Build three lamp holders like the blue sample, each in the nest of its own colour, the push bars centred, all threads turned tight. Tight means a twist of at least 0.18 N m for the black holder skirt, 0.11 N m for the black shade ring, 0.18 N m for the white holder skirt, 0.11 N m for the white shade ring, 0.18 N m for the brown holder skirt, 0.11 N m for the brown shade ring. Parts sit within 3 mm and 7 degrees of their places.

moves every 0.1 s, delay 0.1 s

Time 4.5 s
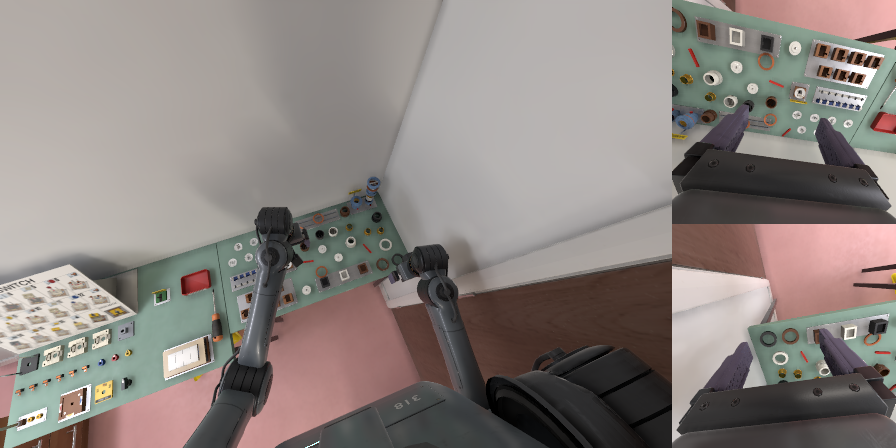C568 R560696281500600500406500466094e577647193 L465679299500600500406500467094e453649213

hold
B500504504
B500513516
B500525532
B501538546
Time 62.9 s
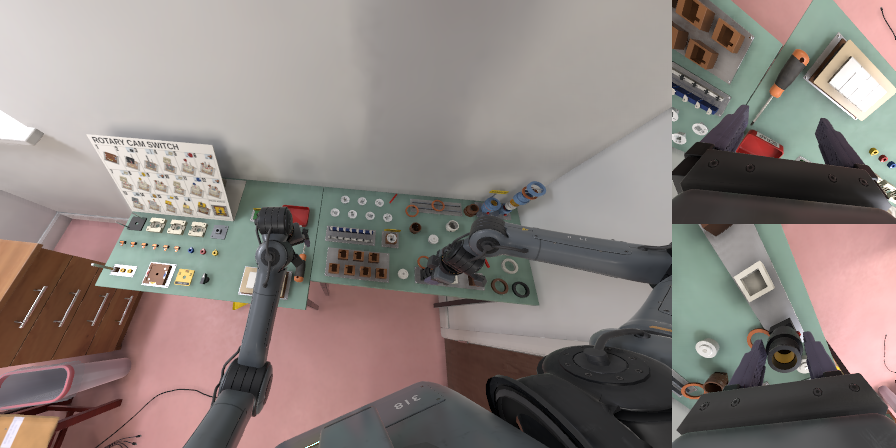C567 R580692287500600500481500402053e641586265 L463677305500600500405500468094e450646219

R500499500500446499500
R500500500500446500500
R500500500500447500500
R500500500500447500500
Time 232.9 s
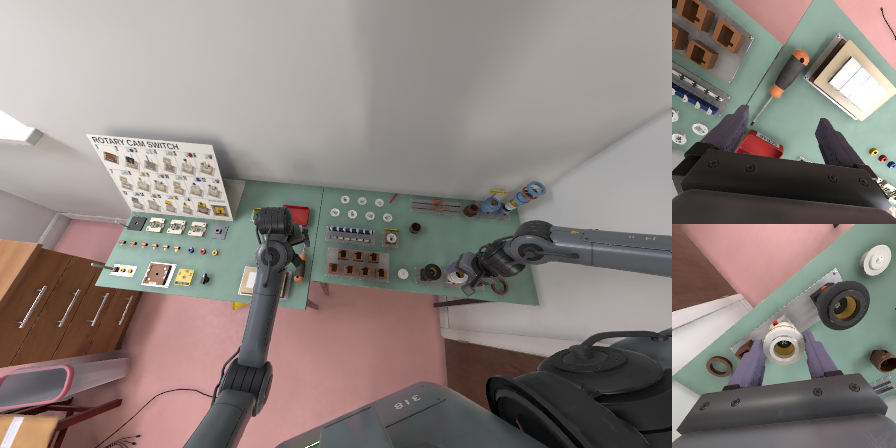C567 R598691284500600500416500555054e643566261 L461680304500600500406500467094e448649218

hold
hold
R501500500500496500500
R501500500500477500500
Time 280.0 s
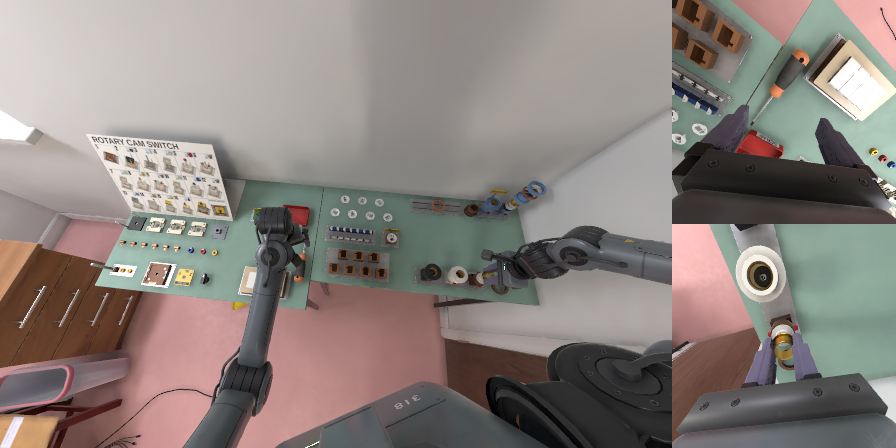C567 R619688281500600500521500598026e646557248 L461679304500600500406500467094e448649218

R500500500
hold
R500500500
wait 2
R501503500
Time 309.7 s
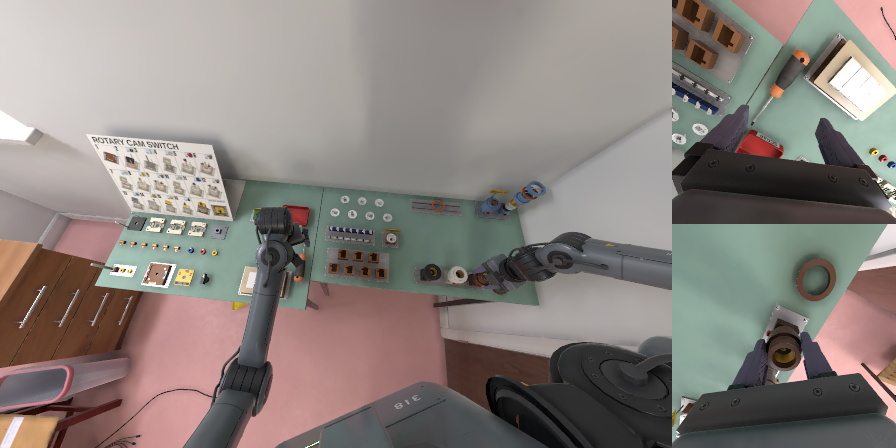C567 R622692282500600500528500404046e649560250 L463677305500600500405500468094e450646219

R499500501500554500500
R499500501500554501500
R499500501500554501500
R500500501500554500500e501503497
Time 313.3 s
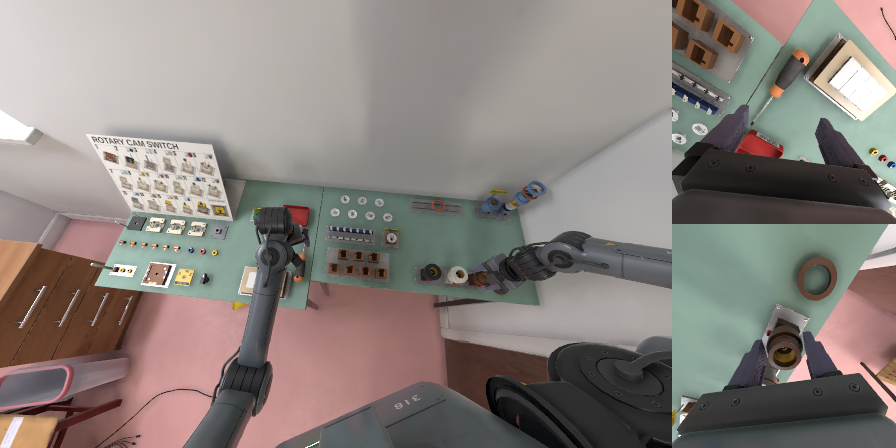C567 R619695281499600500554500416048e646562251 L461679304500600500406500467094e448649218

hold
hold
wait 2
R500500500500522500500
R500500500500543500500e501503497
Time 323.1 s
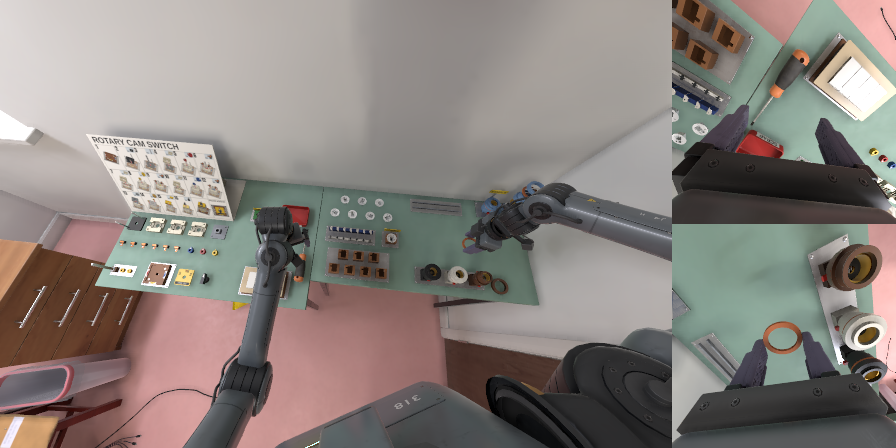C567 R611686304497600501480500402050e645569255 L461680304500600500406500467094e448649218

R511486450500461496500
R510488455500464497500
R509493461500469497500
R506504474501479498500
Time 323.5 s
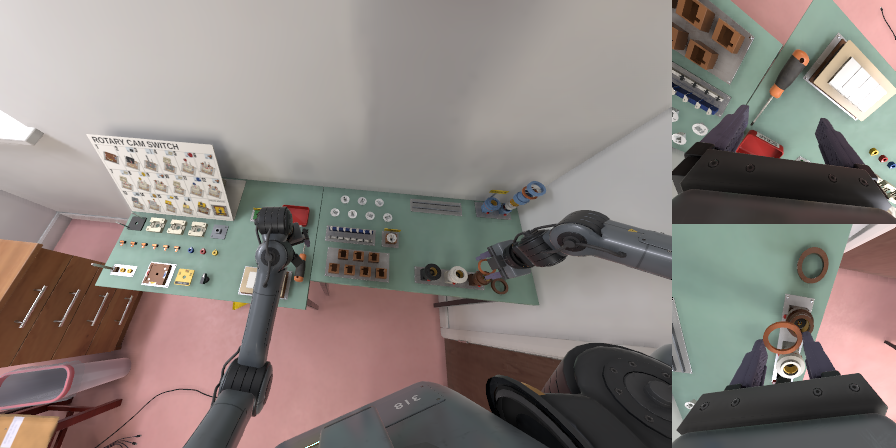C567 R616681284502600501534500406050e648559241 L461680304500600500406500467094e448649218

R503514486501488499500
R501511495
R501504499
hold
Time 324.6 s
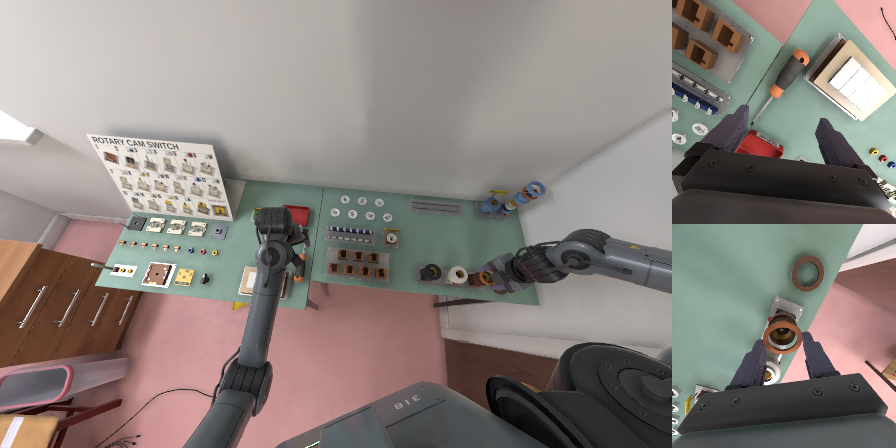C567 R617686280503600502544500410050e647560243 L461680304500600500406500467094e448649218

R500503501500500499500
R503503500
R503502501
R502501502
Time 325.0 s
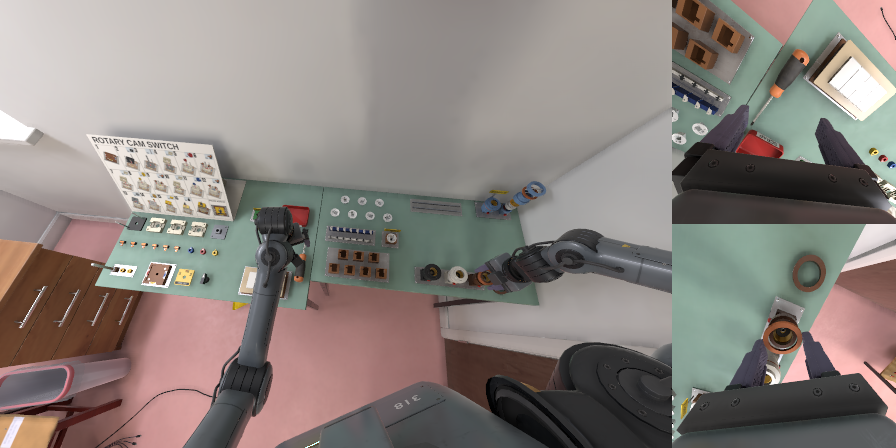C567 R620684281503600501544500410050e650558244 L463677305500600500405500468094e450646219

R501501501500500501500
R500501500498500504500
R500501500497500507500
R501501501496500508500
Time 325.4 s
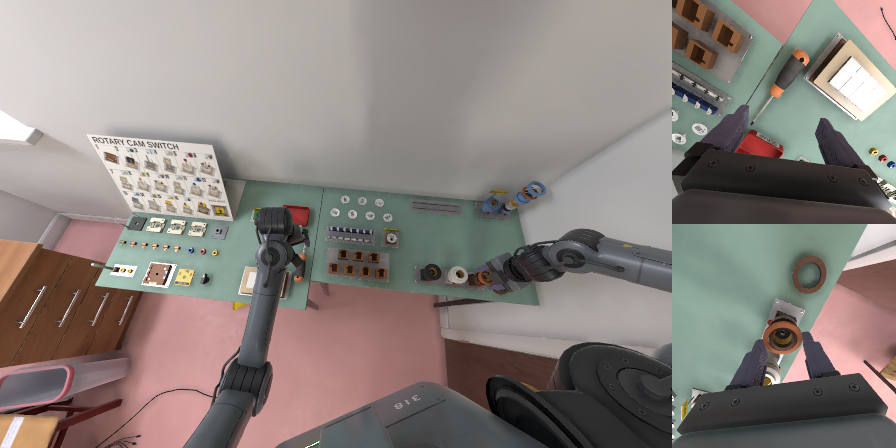C567 R617688280499600499544500410050e647560243 L461680303500600500406500467094e448649218

R500501500496500508500
R499502500496500508500
R499502500496500507500
R500501500498500505500
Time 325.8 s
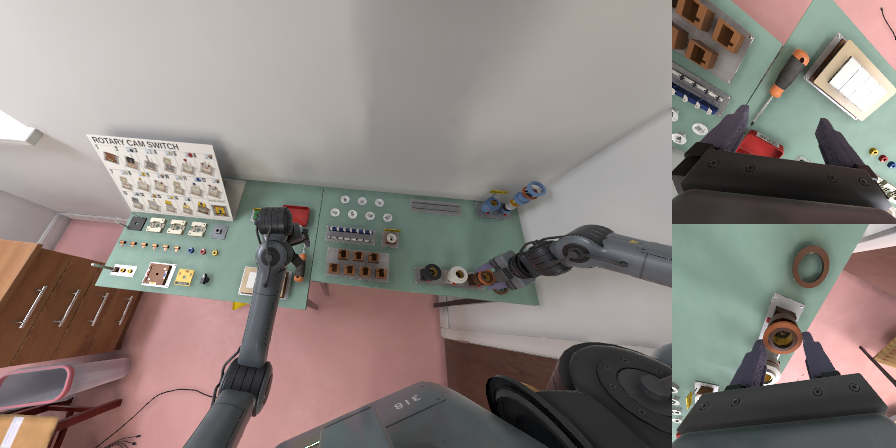C567 R620686281487599493544500410050e650558245 L463677305500600500405500468094e450646219

hold
hold
hold
R500503500
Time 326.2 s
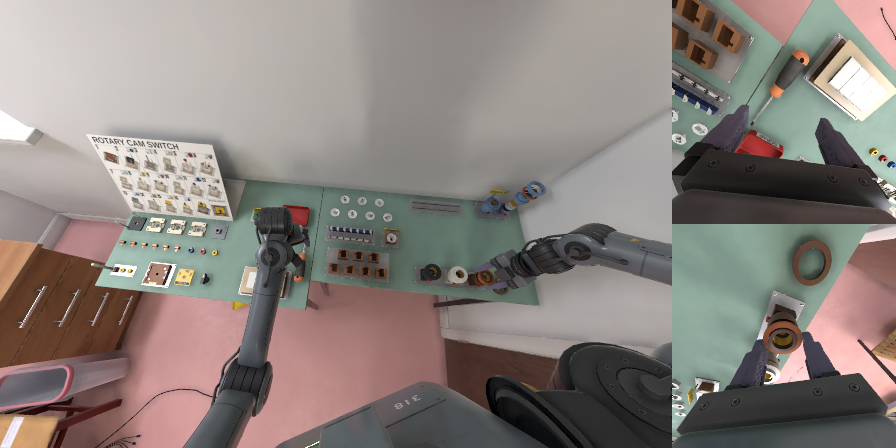C567 R617689281484598492544500410050e647561244 L461680304500600500406500467094e448649218

R500506500
R499507500
R499507499
hold
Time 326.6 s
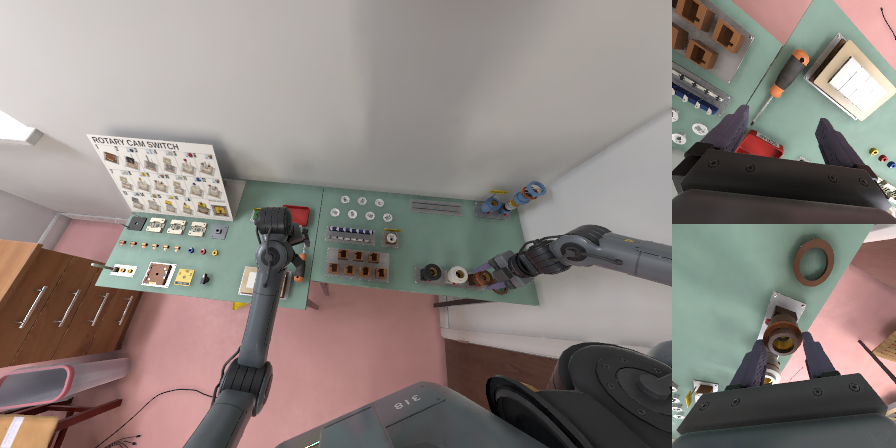C567 R617691280484598492544500410050e647562246 L461680304500600500406500467094e448649218

R500501500
hold
hold
R500500500500500500511
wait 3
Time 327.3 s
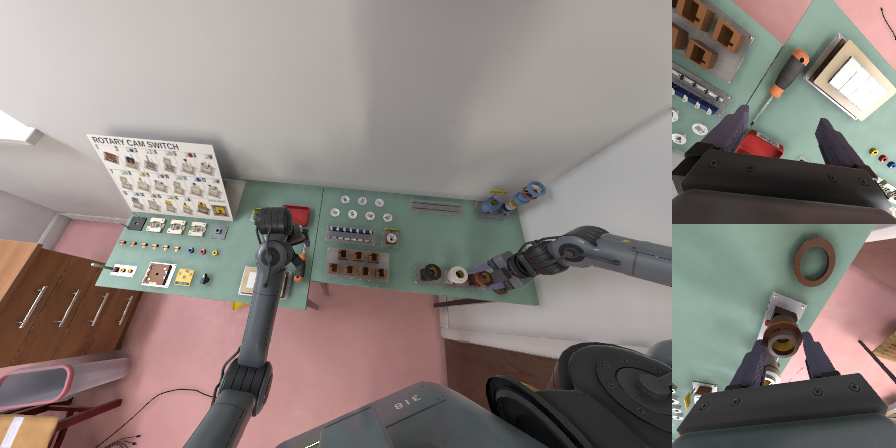C567 R617692280484598492544500410055e647562246 L461680304500600500406500467094e448649218

hold
hold
R500490500500500500507
R501481500500498500500e502493486
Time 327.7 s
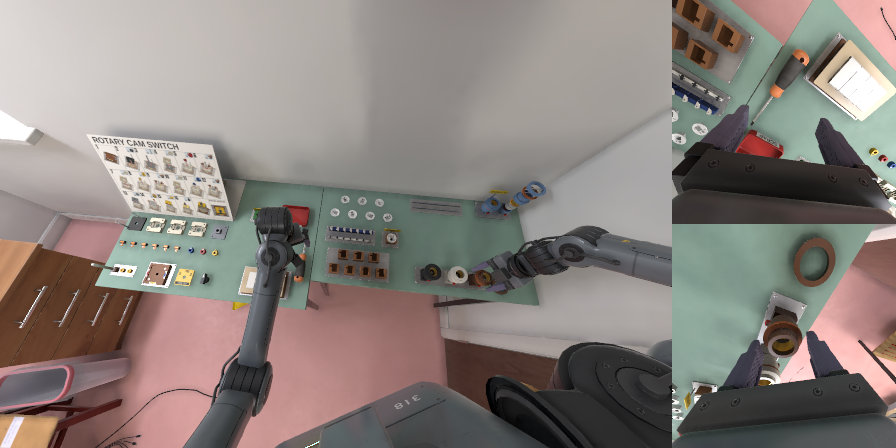C567 R617690280484598492544500410068e647561245 L461680304500600500406500467094e448649218

R505479499500490499500
R510483497501480498500
R516490496502469497500
R520498496503460497500
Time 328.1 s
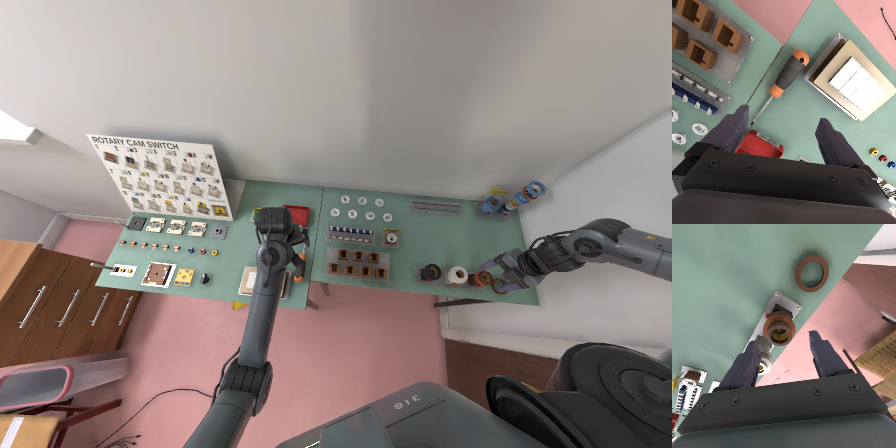C567 R620683280488599491563500422068e648558241 L461679304500600500406500467094e448649218

R522501496503455498500
R523501496504453498500e499494498
R523501497505452499500e500492493
R522501496505452500500e499491494
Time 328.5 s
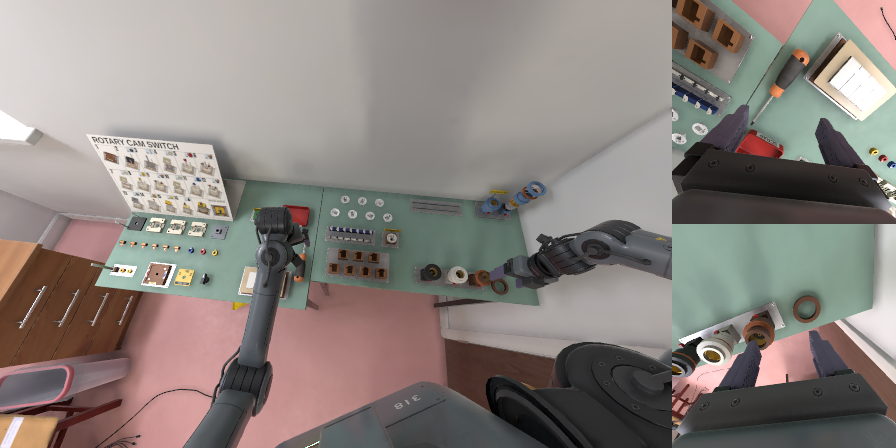C567 R633680278498600492598500479068e649553241 L463677305500600500405500468094e450646219

R521501497505454500500e499489493
R520502497504456501500
R516507498503464501500
R512515498503473501500
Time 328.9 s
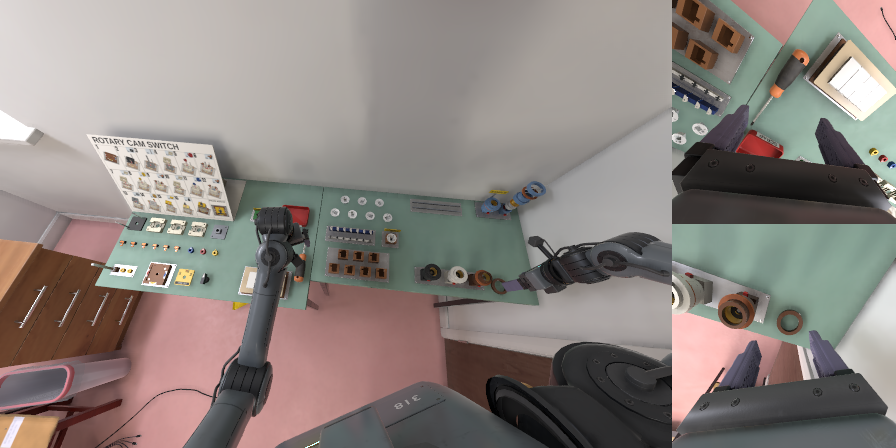C567 R639684276501600498589500546068e647552238 L461680304500600500406500467094e448649218

R505526499502485501500
R502534500
R500532500500499500500
R500525500
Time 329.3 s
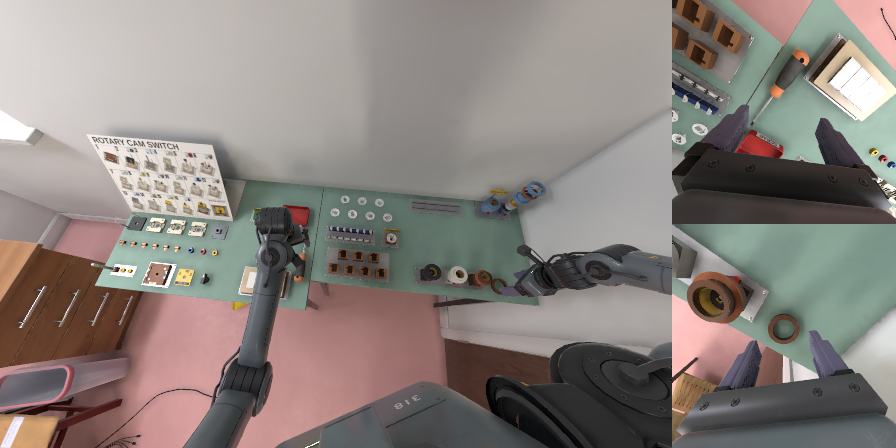C567 R641698276500600500578500562068e647559246 L461680304500600500406500467094e448649218

R500514500
hold
hold
hold
hold
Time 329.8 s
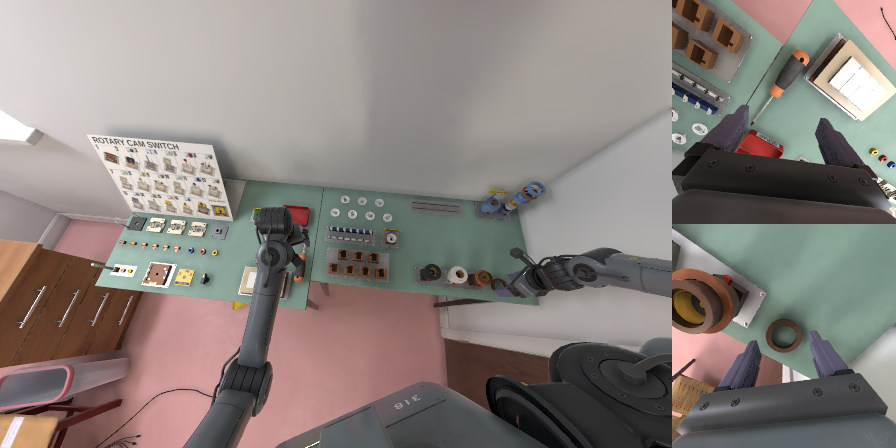C567 R641701276500600500578500562068e647562248 L461680304500600500406500467094e448649218

R500507500
R500513500
R499515500
R500514500
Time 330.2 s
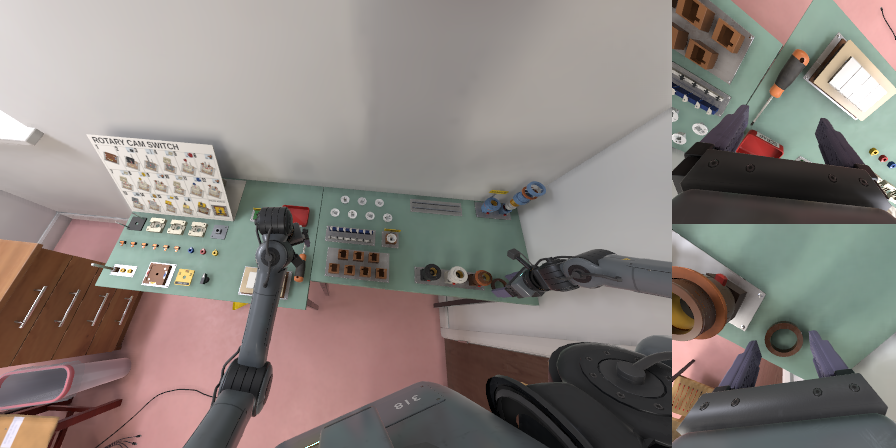C567 R644703277500600500579500561068e649562251 L463677305500600500405500468094e450646219

R500509500
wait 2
R500499500500500500476
hold
R500500500
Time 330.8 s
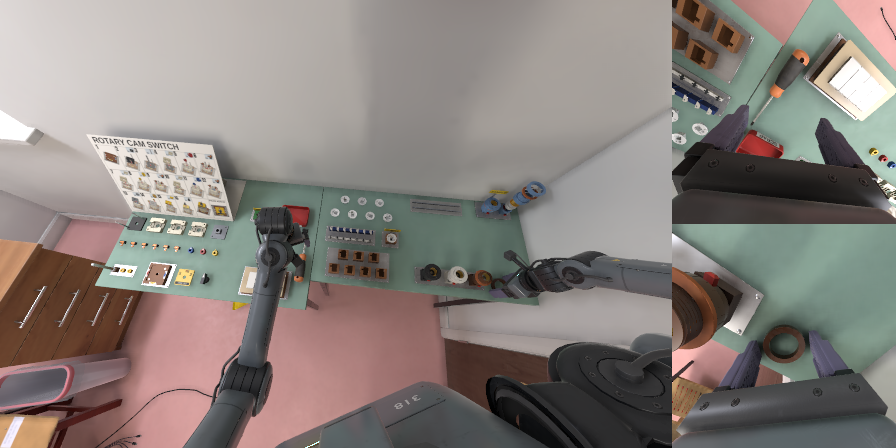C567 R641708276500600500578500562068e646567252 L461680304500600500406500467094e448649218

hold
hold
hold
hold
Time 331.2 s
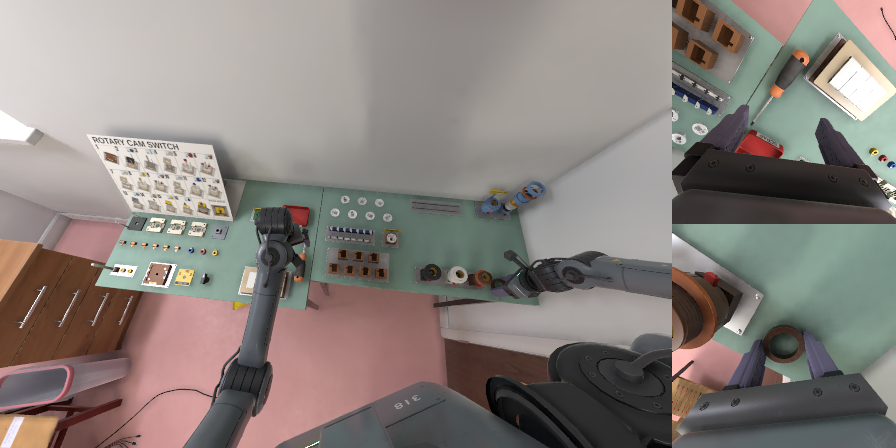C567 R641708276500600500578500562054e646567252 L461680304500600500406500467094e448649218

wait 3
R500489500
R500477500
R501465501e503474478
R500457501e502471472
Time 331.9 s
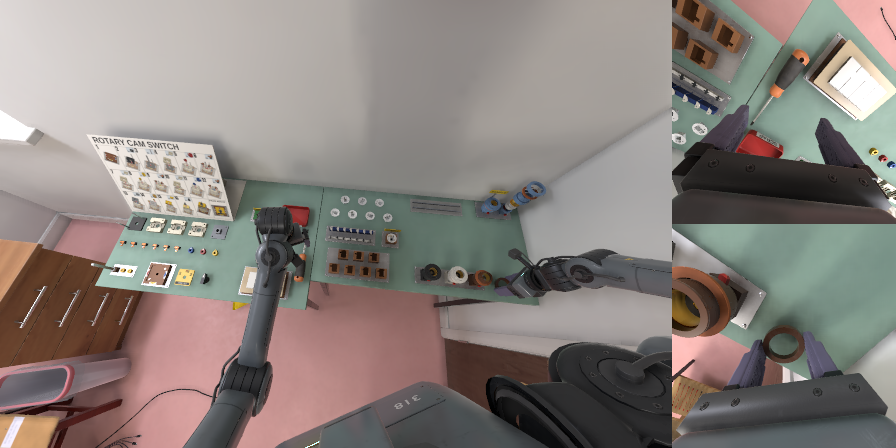C567 R641699276500600500579500562054e647560246 L461680304500600500406500467094e448649218

R498458500499498500500
R495466500498494499500
R487478502497485498500
R478488504496474496500
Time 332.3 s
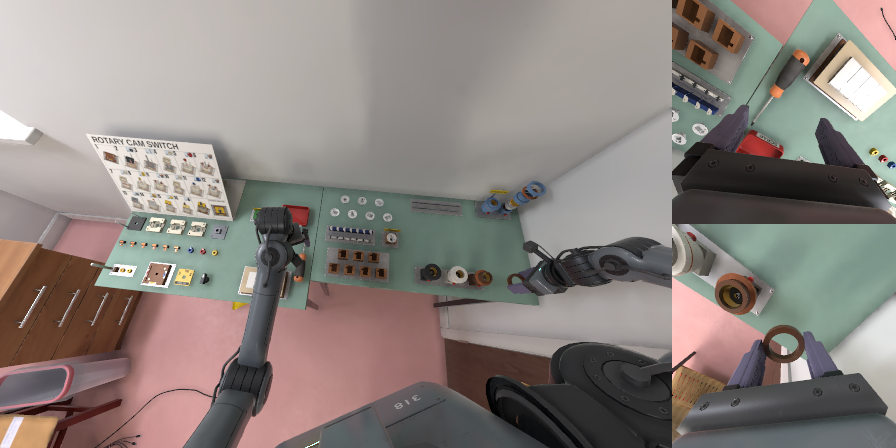C567 R638683277502600498571500571054e646550239 L461679304500600500406500467094e448649218

R470495506495465494500
R466498507496459492500
R467499507497459492500e500518518
R471500507498465492500e501520514
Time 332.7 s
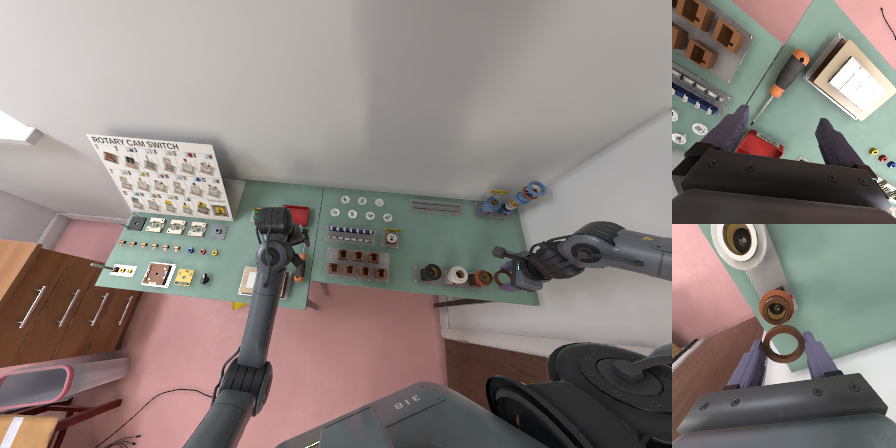C567 R627679280515599497521500598054e648552247 L463677305500600500405500468094e450646219

R479504506499475494500e500517513
R488508503500485497500
R495506501500493499500
hold
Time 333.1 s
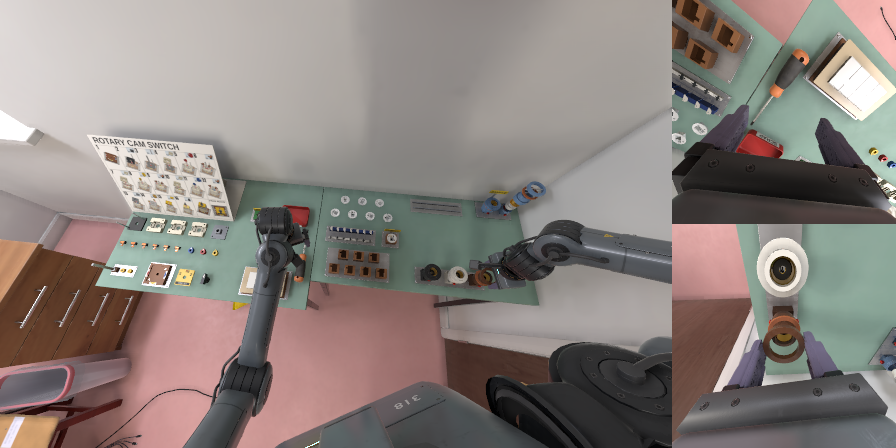C567 R621682282521598501494500600054e648558251 L463677305500600500405500468094e450646219

hold
R500500500
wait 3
R500504500
R500507501
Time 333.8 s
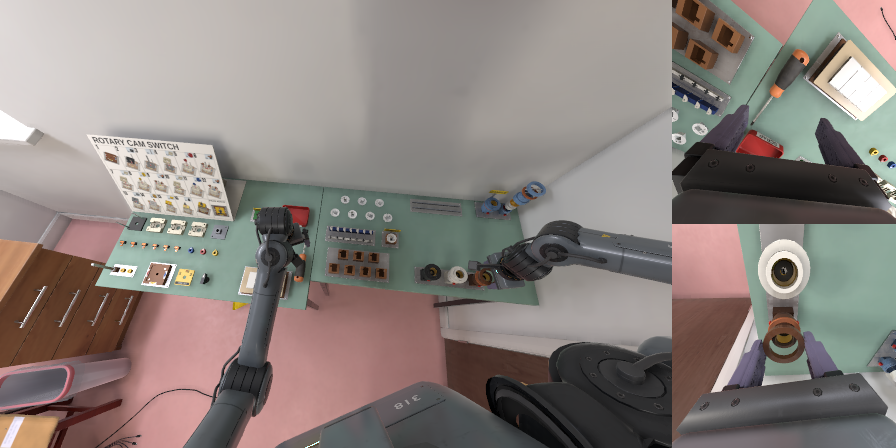C567 R618684281521598501493500600054e646562251 L461680304500600500406500467094e448649218

R500506501
R501504500
R502502500
R503501500
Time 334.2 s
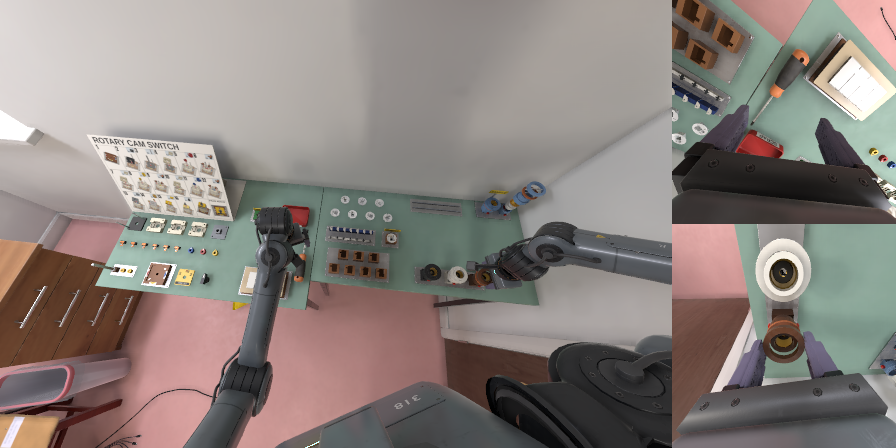C567 R621684282521598501494500600054e648560253 L463677305500600500405500468094e450646219

R503501500
R501502500
R500502500500501504500
R500502500500501508500
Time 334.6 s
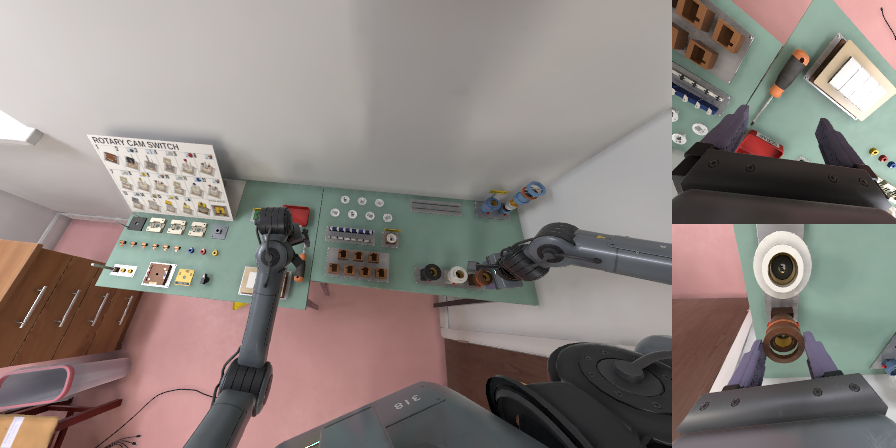C567 R619688281520598501494500600054e646562252 L461680304500600500406500467094e448649218

R501502500500500509500
R500502500499500509500
R499502500499500509500
R500502500500500508500
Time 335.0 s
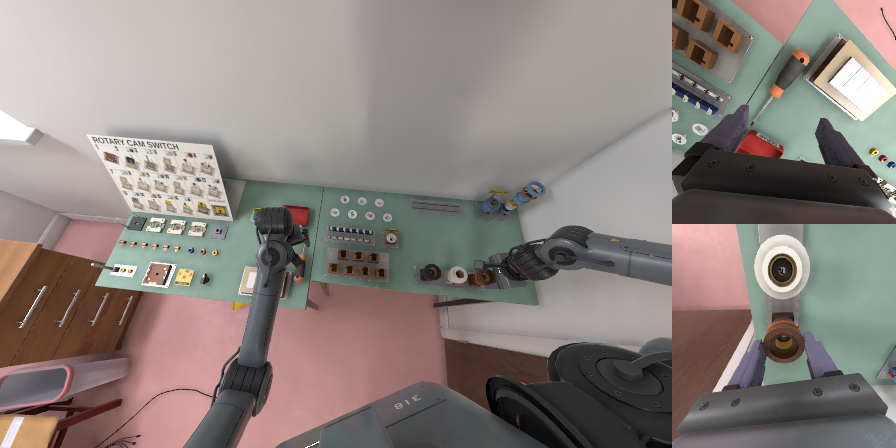C567 R619689281506600500494500600054e646558249 L461680304500600500406500467094e448649218

R500501500500500505500
hold
hold
R500501500
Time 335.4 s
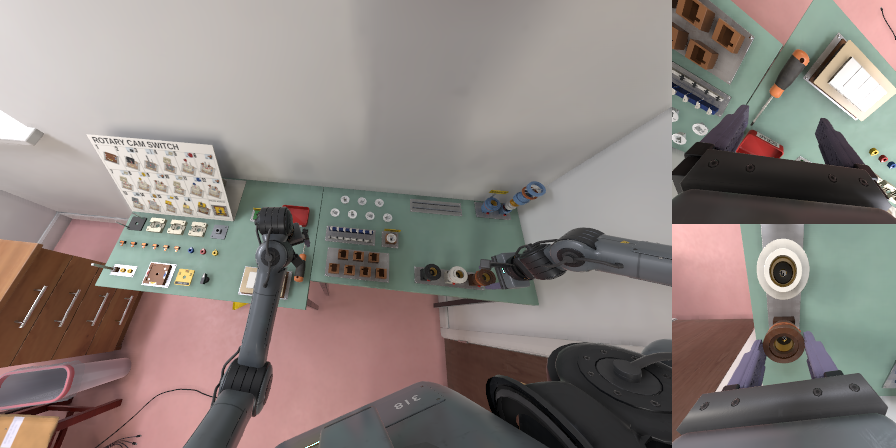C567 R619689281500600500494500600054e646558248 L461680304500600500406500467094e448649218

R499503500500503500500
R499502500500522500500
R500501500500542500500
R500501500500550500500
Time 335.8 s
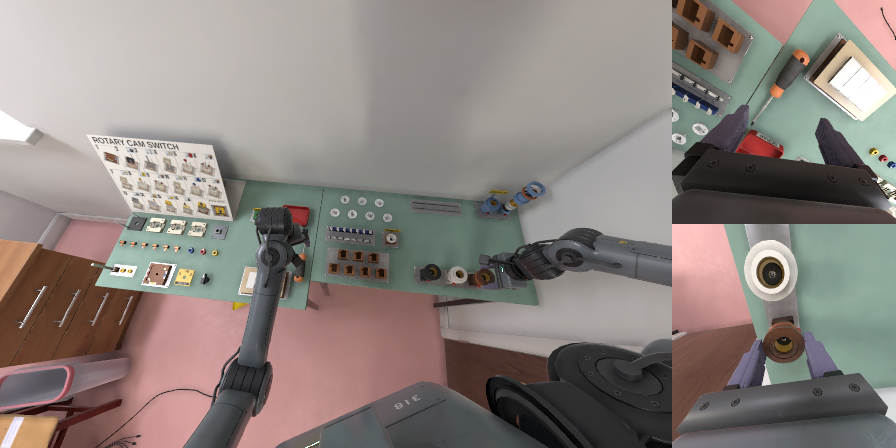C567 R622687282500600500527500596054e648555249 L463677305500600500405500468094e450646219

R499501500501551500500
R499501500501552500500
R500501501500552500500e501505497
R500501501500552500500
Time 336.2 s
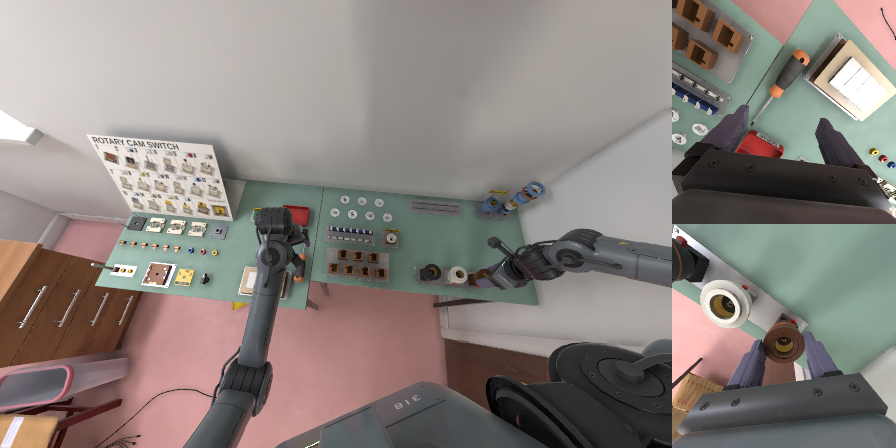C567 R619690281500600500587500549054e646559247 L461680304500600500406500467094e448649218

R500501501501552500500
R500501501501552500500
R500501501500552500500
R500501501500552500500
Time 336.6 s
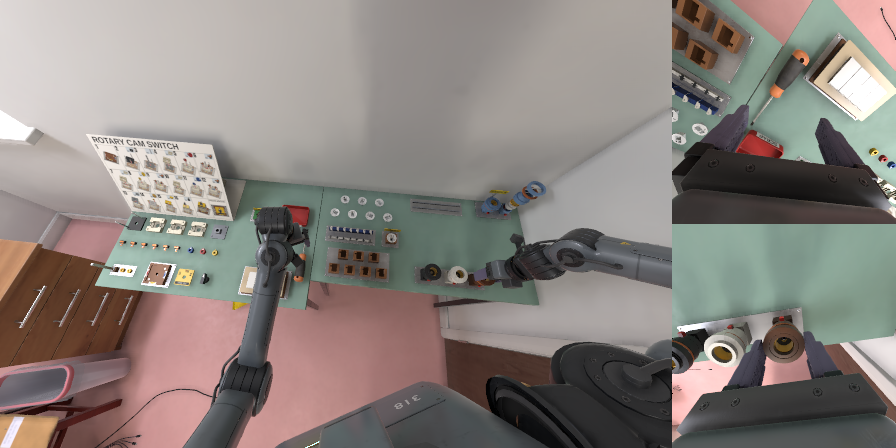C567 R619689281500600500598500482054e647559247 L461680303500600500406500467094e448649218

R500501501500552500500e501503498
R500501501501552500500
R500502501501552499500
R500501501500551499500
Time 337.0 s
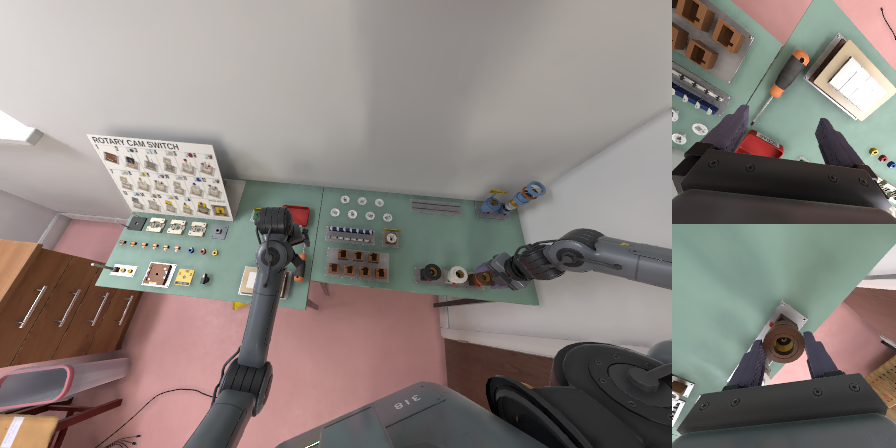C567 R619690281500600500548500412054e647560246 L461680303500600500406500467094e448649218

R501501500500551500500e501503497
R501502500500552500500
R501502500500552500500
R500502500500552500500
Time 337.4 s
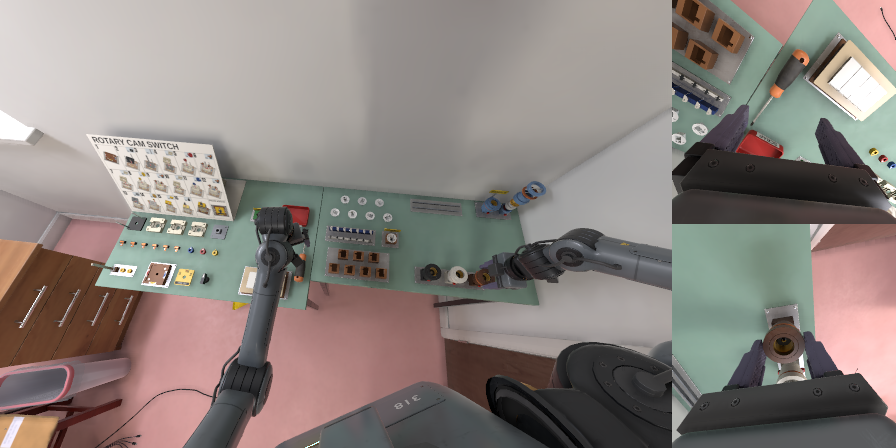C567 R619690281500600500472500404054e647561245 L461680304500600500406500467094e448649218

R500502500500552500500e501504497
R500502500500552500500
R500502500500552500500
R500502499500552500500
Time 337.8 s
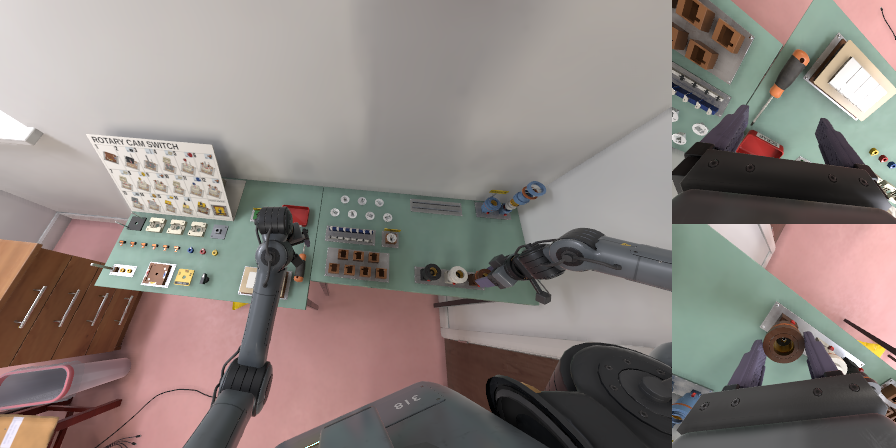C567 R619690281500600500412500453054e647562244 L461679304500600500406500467094e448649218

R500502499500552500500
R500502499500552500500
R500502499500552500500e501504497
R500502499500551500500
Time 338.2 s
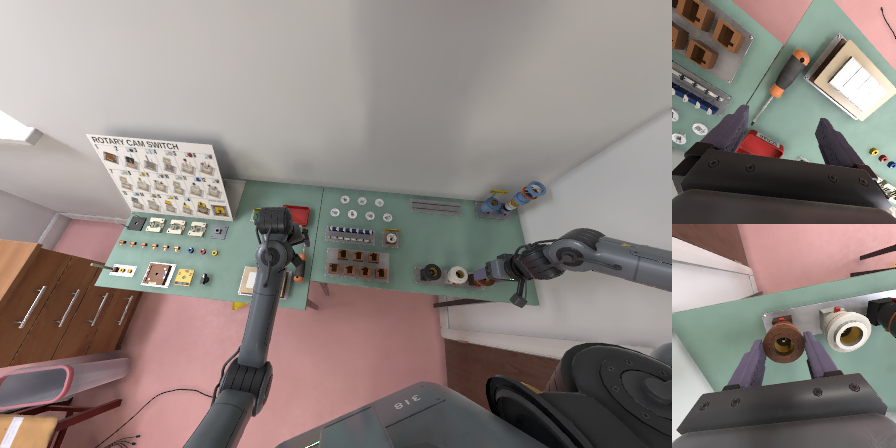C567 R622687282500600500405500531054e650559244 L463677305500600500405500468094e450646219

R500502500500548500500
R500502500500534500500
R500502499500517500510
R500502499500507500507
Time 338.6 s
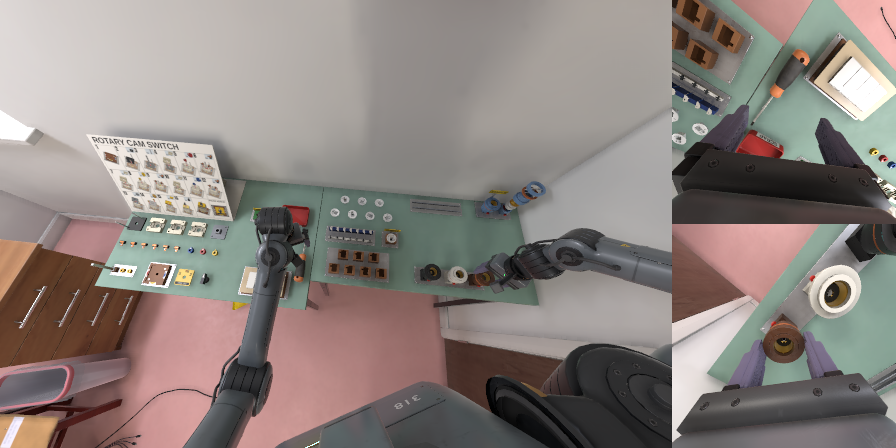C567 R622687282500600500432500574054e650560243 L463677305500600500405500468094e450646219

hold
hold
R499500500500496500500
R500499500500477500500
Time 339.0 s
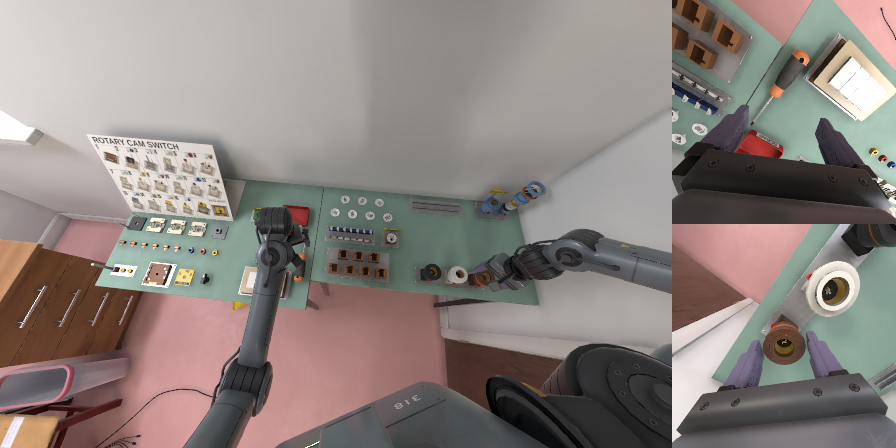C567 R619690281500600500432500573061e648563243 L461680304500600500406500467094e448649218

R500500500500456500500
R500500500501448500500e500501499
R500500501501447500500
R500500500500446500500
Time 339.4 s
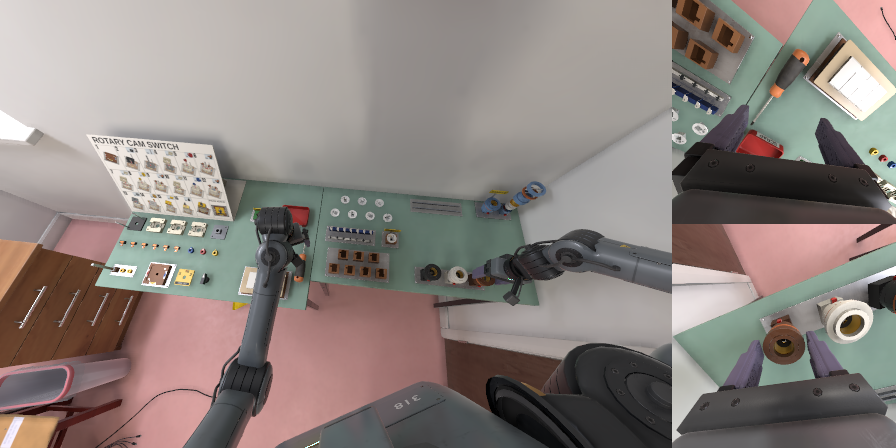C567 R622688282500600500400500510061e650560243 L463677305500600500405500468094e450647219

R500500500500446500500
R500500500500446500500
R500500500500447499500
R500500500500447499500
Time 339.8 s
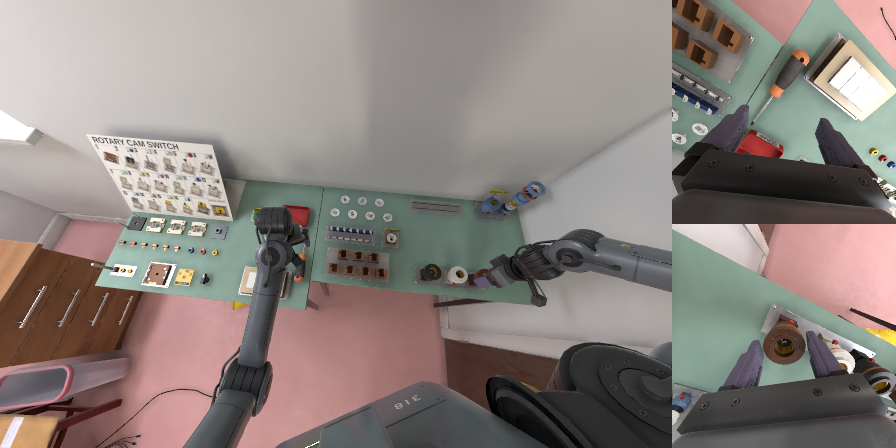C567 R622687282500600500425500434061e650559245 L463677305500600500405500468094e450646219

R499500500500446500500e500501500
R500500500500446500500
R500500500500447500500
R500500500500447500500
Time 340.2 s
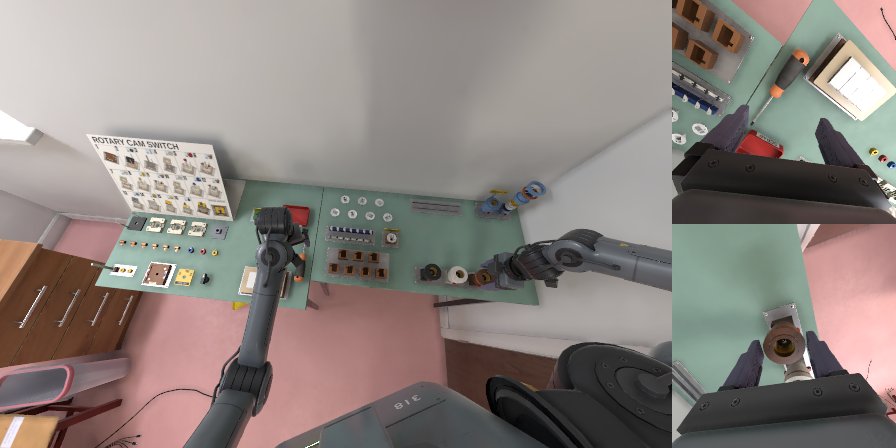C567 R619690281500600500497500400061e647561245 L461680304500600500406500467094e448649218

R500500500500446500500
R500500499500446500500
R500500500500446500500
R500500501500446500500e500501500
